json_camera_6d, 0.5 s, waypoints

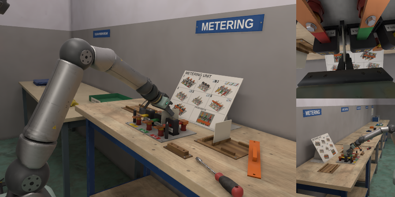R 111 72 1125, 59 57 57, -58 -19 79, 2. Base. Camera 385, 4 -98 -21
{"arm": {"position": [0.111, 0.072, 1.125], "rotation": [-0.562, 0.797, -0.220, -0.583, -0.194, 0.789], "gripper": 0.002}, "base": [0.000, 0.000, 0.000]}

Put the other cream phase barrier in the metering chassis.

{"arm": {"position": [0.109, 0.068, 1.123], "rotation": [-0.562, 0.798, -0.220, -0.584, -0.193, 0.789], "gripper": 0.015}, "base": [0.000, 0.000, 0.000]}
